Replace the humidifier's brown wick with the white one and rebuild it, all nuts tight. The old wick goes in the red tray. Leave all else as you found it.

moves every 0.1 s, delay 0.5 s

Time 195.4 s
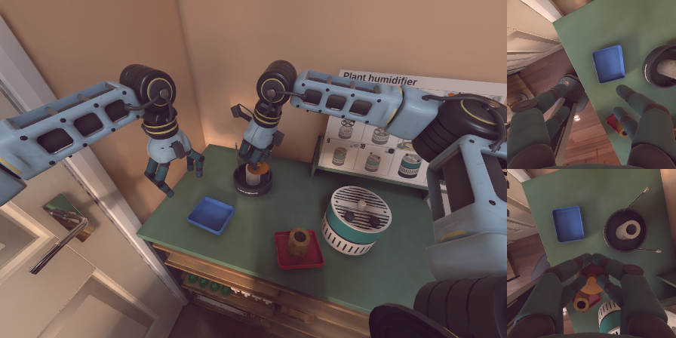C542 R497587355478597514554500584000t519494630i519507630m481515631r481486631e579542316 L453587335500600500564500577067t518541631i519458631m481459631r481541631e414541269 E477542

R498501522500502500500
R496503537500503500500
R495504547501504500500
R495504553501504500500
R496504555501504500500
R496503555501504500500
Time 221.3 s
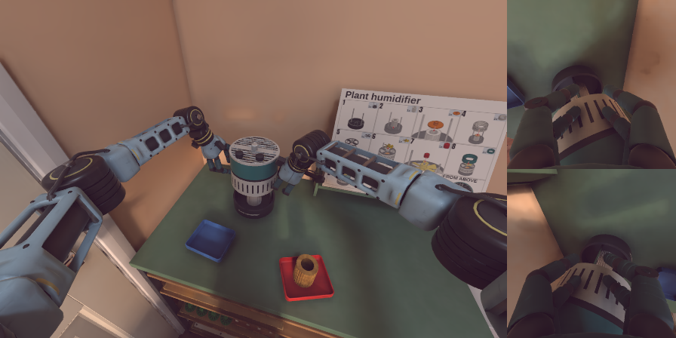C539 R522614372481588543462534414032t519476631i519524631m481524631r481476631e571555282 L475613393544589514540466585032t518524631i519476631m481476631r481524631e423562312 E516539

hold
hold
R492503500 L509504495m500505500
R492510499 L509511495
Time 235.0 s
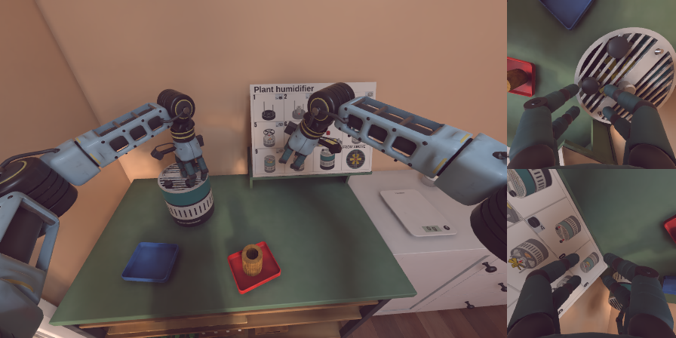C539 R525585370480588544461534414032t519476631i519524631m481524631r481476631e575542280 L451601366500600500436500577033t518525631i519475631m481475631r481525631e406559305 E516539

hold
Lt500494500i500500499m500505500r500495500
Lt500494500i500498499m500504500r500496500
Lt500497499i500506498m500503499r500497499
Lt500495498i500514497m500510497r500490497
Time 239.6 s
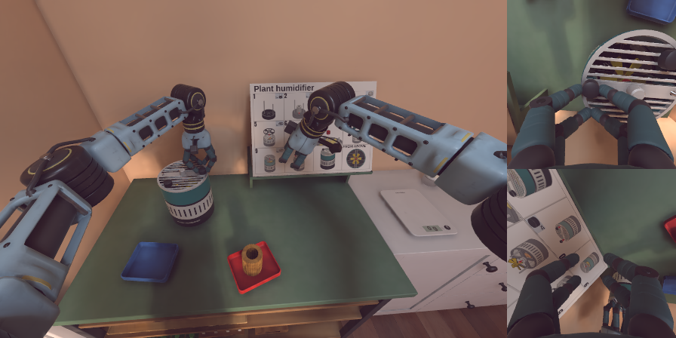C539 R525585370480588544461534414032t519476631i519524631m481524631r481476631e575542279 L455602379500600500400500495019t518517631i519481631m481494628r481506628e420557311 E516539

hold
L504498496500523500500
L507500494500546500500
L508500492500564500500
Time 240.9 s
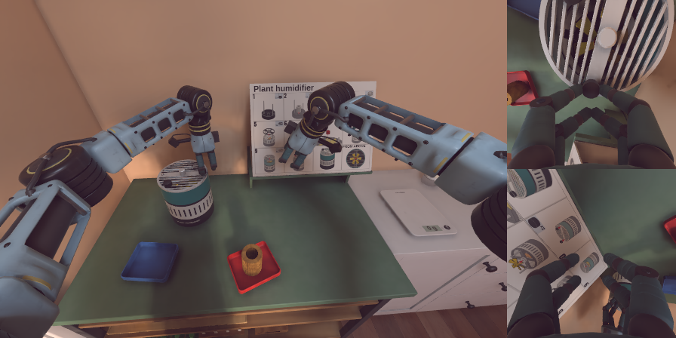C539 R525584370480588544461534414032t519476631i519524631m481524631r481476631e575542279 L460602376500600500477500597019t518517631i519482631m481494628r481506628e419557311 E516539

L490500494500569500500
L490500496500569500500
L490500498500569500500
L490500500500569500500
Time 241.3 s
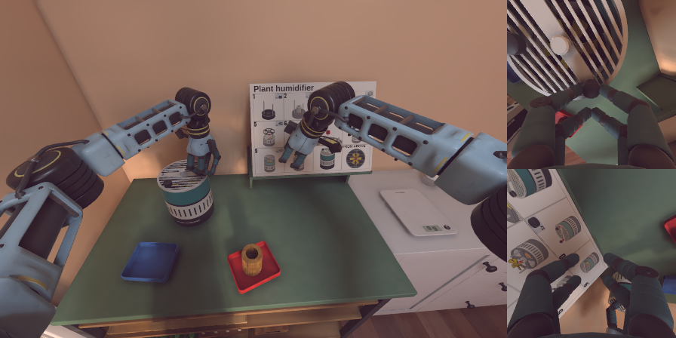C539 R525584370480588544461534414032t519476631i519524631m481524631r481476631e575542280 L460602373500600500557500582019t518517631i519482631m481494628r481506628e415557310 E516539

L491499503500570500500
L492499505500570500500
L493500506500570500500
L495500507500569500500
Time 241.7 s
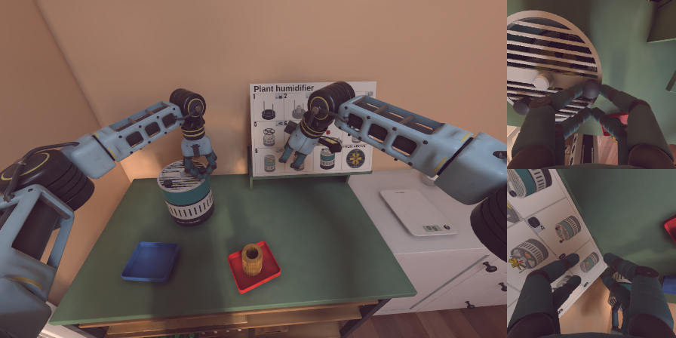C539 R525584370480588544461534414032t519476631i519524631m481524631r481476631e575542280 L457602371500600500599500513019t518517631i519482631m481494628r481506628e412557309 E516539

L497500508500569500500
L499500508500566500500
L500499505501547500500
L501499502
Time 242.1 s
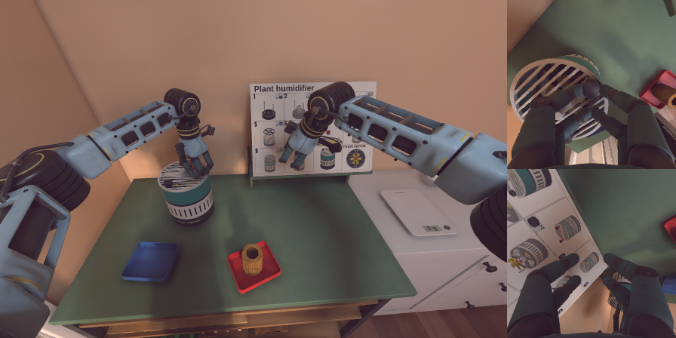C539 R525584370480588544461534414032t519476631i519524631m481524631r481476631e575542280 L453602372501600500576499435019t518517631i519482631m481494628r481506628e411557308 E516539

hold
hold
L501499498500500501500
hold
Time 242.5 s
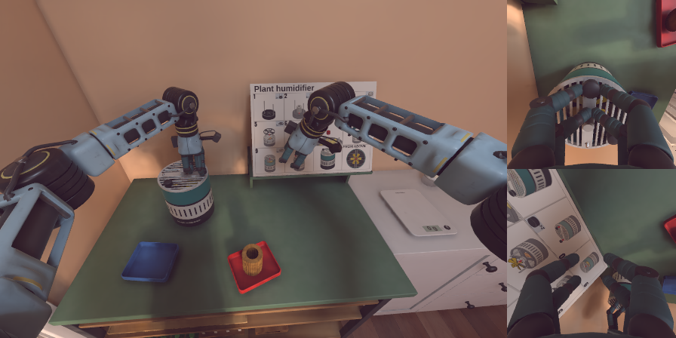C539 R525585370480588544461534414032t519476631i519524631m481524631r481476631e575542280 L452602375500600499504499400019t518517631i519482631m481494628r481506628e413557309 E516539

hold
Lt500493498i500514495m500505498r500495498
L501500498500499500500t500497499i500505498m500502499r500498499
Lt500501500i500499500m500499500r500501500
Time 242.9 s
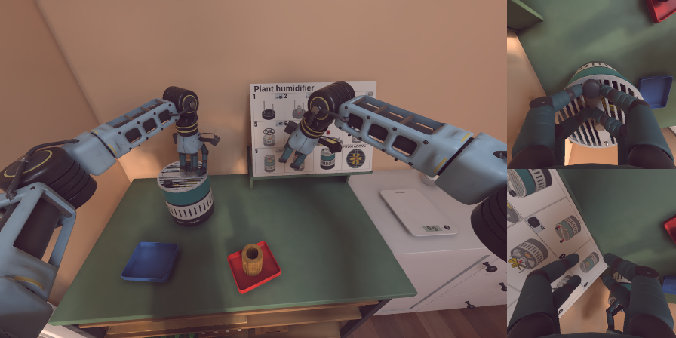C539 R525584370480588544461534414032t519476631i519524631m481524631r481476631e575542280 L451602376500600500482500402019t519517631i519482631m481494628r481506628e414556309 E516539

L501500497500495500500t500503500i500497500m500497500r500503500
L501499494500477500500t500505500i500495500m500495500r500505500e498498500
L501499491500456500500t500508500i500493500m500488502r500512502e495498498
L502499489501440500500t500504500i500495500m500487503r500513503
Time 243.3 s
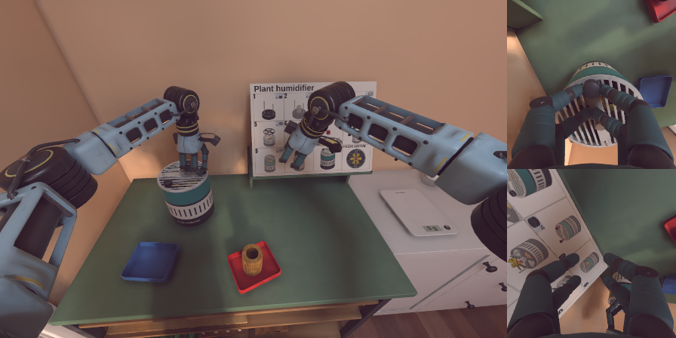C539 R525584370480588544461534414032t519476631i519524631m481524631r481476631e575542279 L451602376500600499483499402019t519517631i519482631m481494628r481506628e414556309 E516539

L504499489501433500500i500499500m500489502r500511502
L506499489500431500500i500502500m500493501
L508499491500430500500r500504501
L510499493500430500500
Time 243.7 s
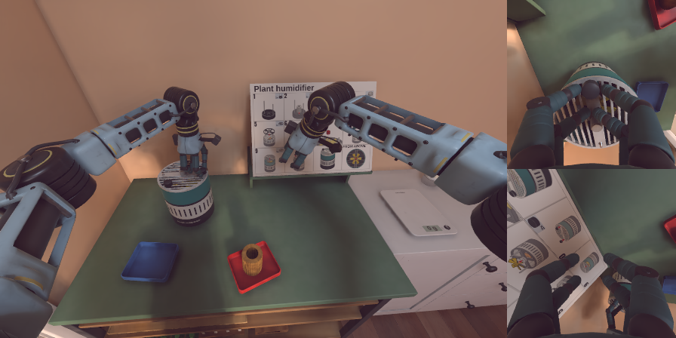C539 R525584370480588544461534414032t519476631i519524631m481524631r481476631e575542279 L452602375500600499498499400028t519521631i519477631m481490628r481510628e414556309 E516539

L511499495500430500500
L511499497500430500500
L511499499500431500500
L511499501500431500500
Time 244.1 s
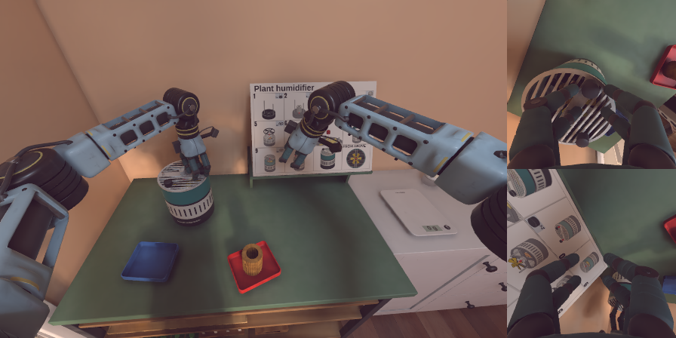C539 R525584370480588544461534414032t519476631i519524631m481524631r481476631e575542280 L453602372500600500570500428033t519524631i519475631m481478631r481522630e411556308 E516539

L511500503500431500500
L509500505500430500500
L508499507500430500500
L505499508500430500500
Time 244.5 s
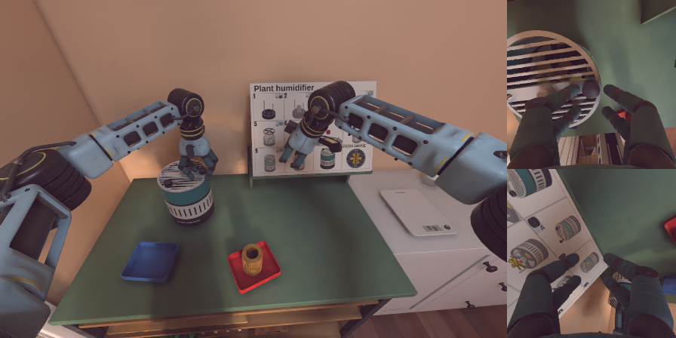C539 R525584370480588544461534414032t519476631i519524631m481524631r481476631e575542280 L456602370500600500600500504032t519524631i519476631m481477631r481524631e412557308 E516539

L504499509500431500500
L501499509500431500500e512496505
L499499509500431501500
L496499508500430501500
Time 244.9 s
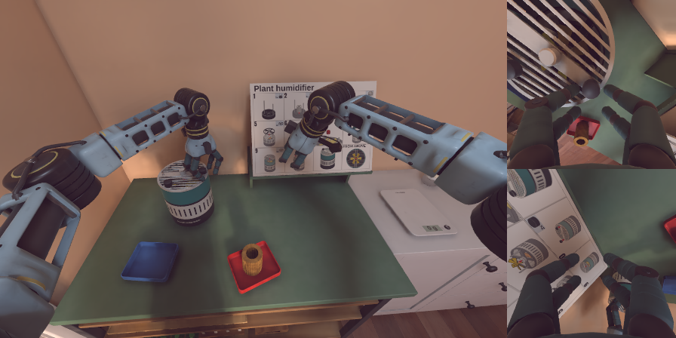C539 R525584370480588544461534414032t519476631i519524631m481524631r481476631e575542280 L460602372500600500564500577032t519524631i519476631m481477631r481524631e415557310 E516539

L494499507500430501500
L492499506501430500500
L491499504501431500500
L490499502501431500500
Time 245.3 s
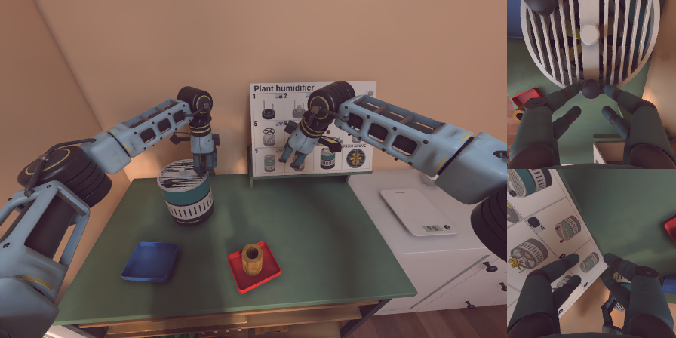C539 R525584370480588544461534414032t519476631i519524631m481524631r481476631e575542280 L460602376501600500486501599032t519524631i519476631m481477631r481524631e419557311 E516539

L490499500500431500500
L490499498500430500500
L491499496500434500500
L494499495500454500500
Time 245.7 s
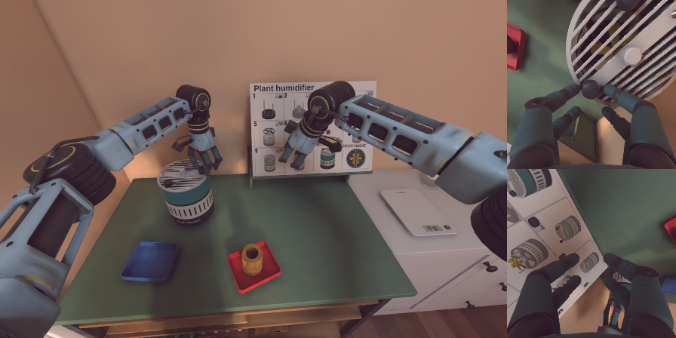C539 R525584370480588544461534414032t519476631i519524631m481524631r481476631e575542279 L458602379500600500417500555032t519524631i519476631m481477631r481524631e421556312 E516539

L497499496500476500500
hold
hold
hold
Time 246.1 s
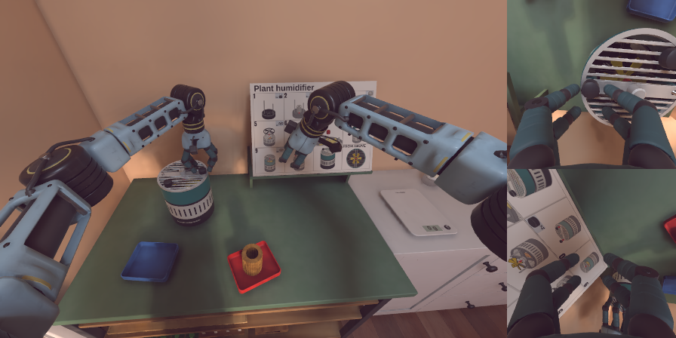C539 R525584370480588544461534414032t519476631i519524631m481524631r481476631e575542279 L454602379500600500403500475032t519524631i519476631m481477631r481524631e420557312 E516539

Lt500495500i500505500m500504501r500495500
hold
Lt500495500i500505500m500504500r500495500
Li500501500m500503500
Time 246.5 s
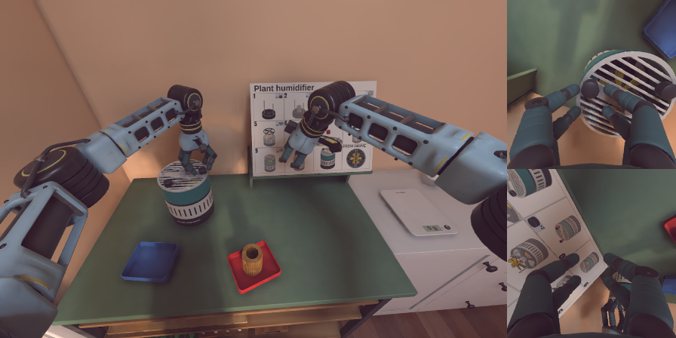C539 R525584370480588544461534414032t519476631i519524631m481524631r481476631e575542280 L453602379500600500415500447032t519524631i519476631m481477631r481524631e418557311 E516539

Lt500497499i500506498m500505498r500495498
Lt500494497i500512496m500511496r500490496
Lt500491496i500517493m500515494r500486494
hold
L501499498500504500500t500491497i500517494m500508497r500492497
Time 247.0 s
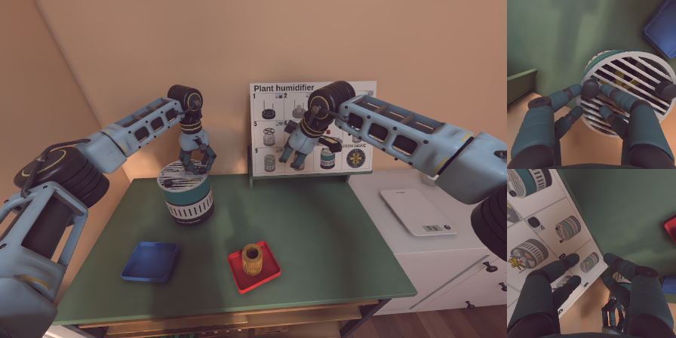C539 R525584370480588544461534414032t519476631i519524631m481524631r481476631e575542279 L453602379500600500415500447023t519519631i519479631m481480631r481519631e418557311 E516539

L504498500500524500500m500504499r500496499
L507498501500546500500
L510498501500563500500
L511499499500569500500
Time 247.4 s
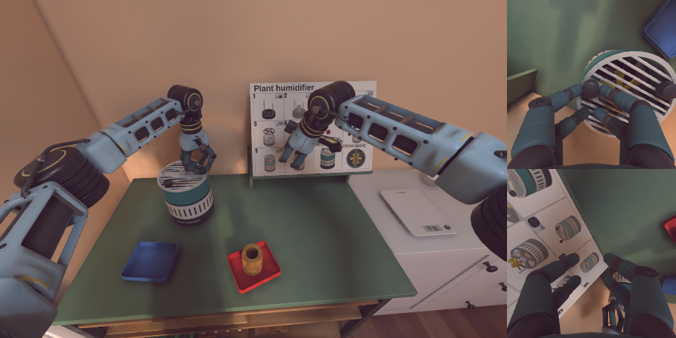C539 R525584370480588544461534414032t519476631i519524631m481524631r481476631e575542279 L453602379500600500415500447020t519517630i519481631m481492627r481508627e418557311 E516539

L511499496500570500500
L510498495500570500500
L509498493501570500500
L508498491501570500500
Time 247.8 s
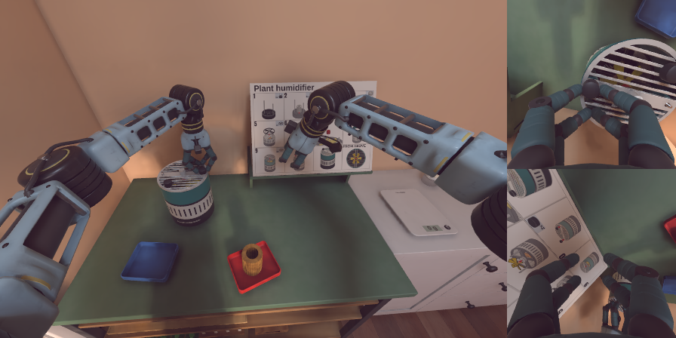C539 R525584370480588544461534414032t519476631i519524631m481524631r481476631e575542279 L455602379500600500403500477020t519517630i519481631m481494627r481507627e419557311 E516539

L506499489501570500500
L504499489500570500500
L502499488500571500500
L500499488500571500500
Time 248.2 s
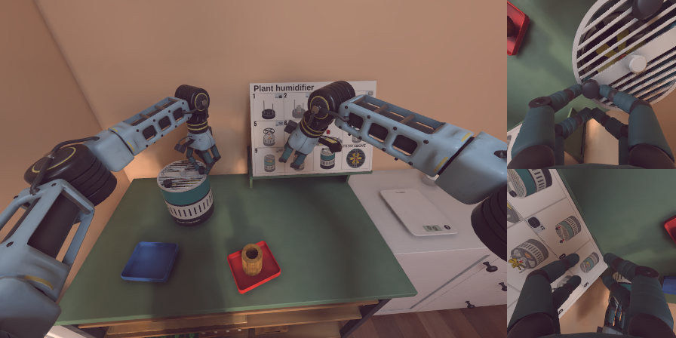C539 R525584370480588544461534414032t519476631i519524631m481524631r481476631e575542279 L458602379500600500418500557020t519517630i519481631m481494627r481507627e421557312 E516539

L497499489500571500500
L495498490500570500500
L494498491500570500500
L492499492500570500500
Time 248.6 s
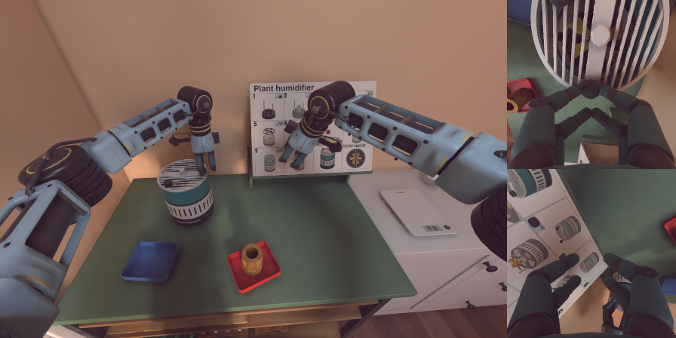C539 R525584370480588544461534414032t519476631i519524631m481524631r481476631e575542280 L460602376500600500488500599020t519517630i519481631m481494627r481507627e419557312 E516539

L491499494501570500500
L490498496501570500500
L490498498500570500500
L490498500500571500500
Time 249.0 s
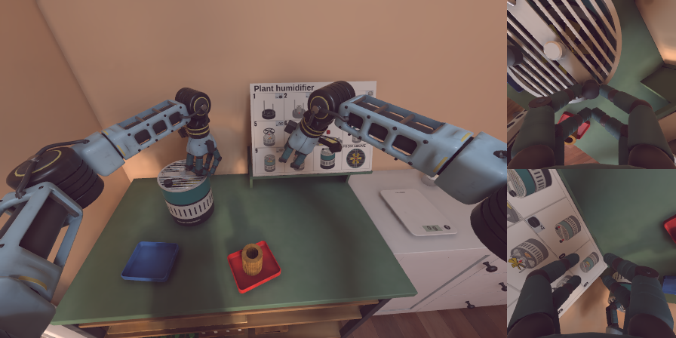C539 R525584370480588544461534414032t519476631i519524631m481524631r481476631e575542280 L459602373500600500567500574020t519517630i519481631m481494627r481507627e416557310 E516539

L491498503500571500500
L492498504500570500500
L493498506500570500500
L495498507501570500500
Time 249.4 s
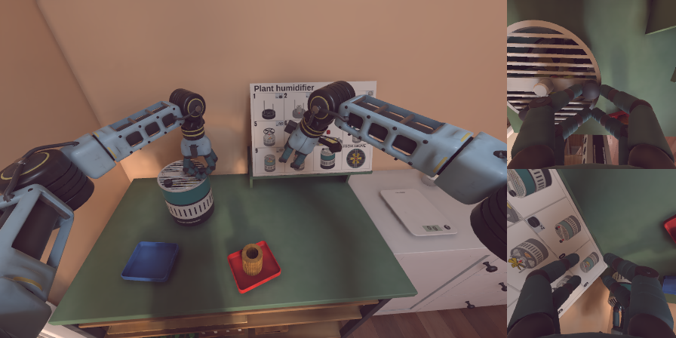C539 R525584370480588544461534414032t519476631i519524631m481524631r481476631e575542280 L456602371500600500600500500020t519517630i519481631m481494627r481507627e413557309 E516539

L497498509501571500500e507495504
L499498508501567500500
L500498505500547500500
L501498502500524500500
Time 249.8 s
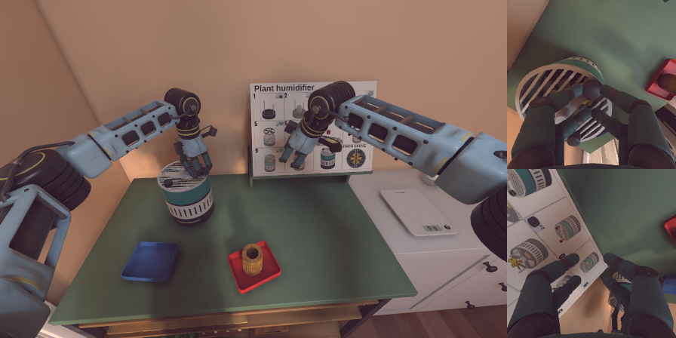C539 R525584370480588544461534414032t519476631i519524631m481524631r481476631e575542280 L453602372500600499566500425020t519517630i519481631m481494627r481507627e412557308 E516539

hold
hold
hold
hold
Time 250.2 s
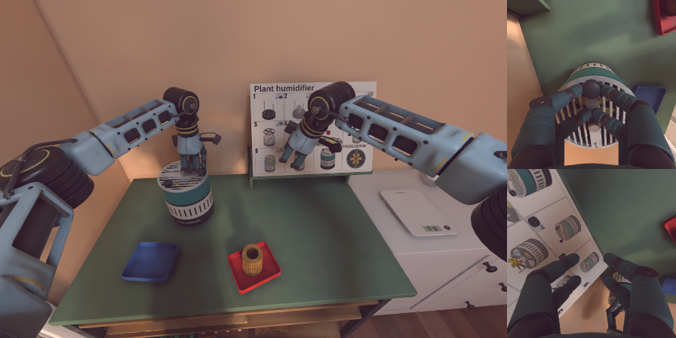C539 R525585370480588544461534414032t519476631i519524631m481524631r481476631e575542279 L452602375500600500490500401020t519517630i519481631m481494627r481507627e413556309 E516539

hold
hold
L501497497
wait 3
Lt500493498i500513495m500503499r500497499
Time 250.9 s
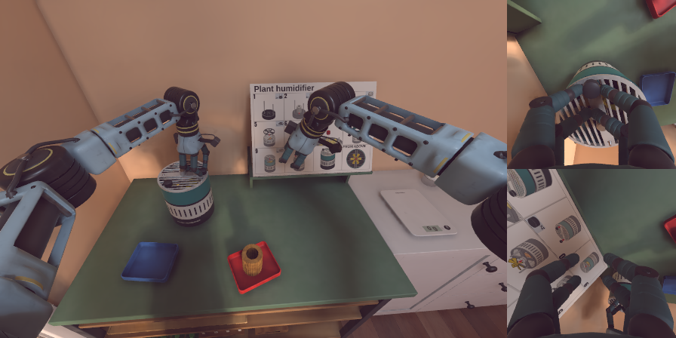C539 R525585370480588544461534414032t519476631i519524631m481524631r481476631e575542279 L452602376500600500478500403020t519517630i519482631m481494627r481507627e414556309 E516539

L501497498500499500500t500498500i500505499m500501500r500499500
Lt500501500i500499500m500499500r500501500
L501498497500495500500t500503500i500497500m500497500r500503500
L500498494500477500500t500505499i500495499m500495500r500505500
L500499491500455500500t500506500i500495499m500488502r500511502
L502500489500439500500t500503501i500498500m500488503r500512503
L504500489500432500500t500501501m500489503r500510503
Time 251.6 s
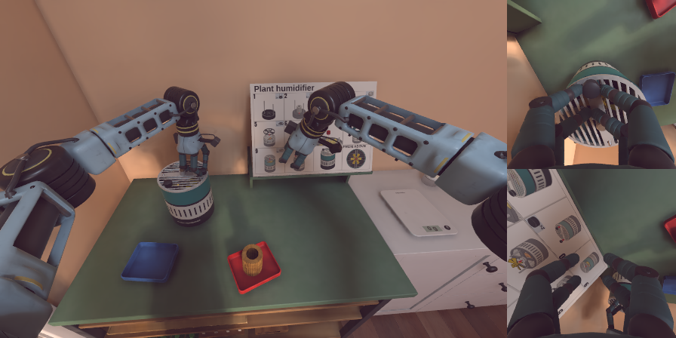C539 R525585370480588544461534414032t519476631i519524631m481524631r481476631e575542279 L452602376500600500478500402021t519518631i519481631m481493627r481507627e414556309 E516539

L506499489500431500500r500507502
L508498490500430500500m500496501
L509499492500430500500r500503501
L510499494500430500500
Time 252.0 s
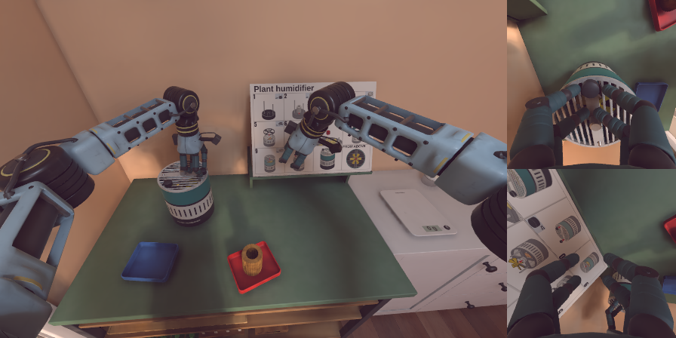C539 R525585370480588544461534414032t519476631i519524631m481524631r481476631e575542280 L451602375500600500501500400030t519523630i519476631m481488628r481512628e413556309 E516539

L511499497500430500500m500499500
L512499499500430500500
L512499501500430500500e510497505
L511499503500430500500e511496505
